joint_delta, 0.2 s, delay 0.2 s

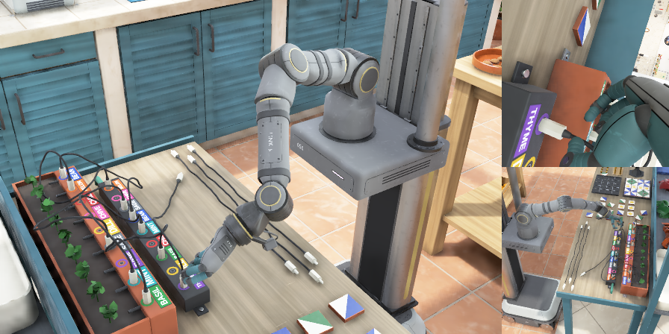R joints -6 66 43 76 -123 55 47, 639 229 79, 50 -61 -62, 77 64 -1, 12, tips 15 22 90, 14 57 91, 6 36 61. Torso joints 574. Base. Camera 954 983 841, -44 -72 -54, -85 52 0

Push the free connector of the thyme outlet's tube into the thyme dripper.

R479389556523645620446526t498483505i498518506m500501501 B500500500
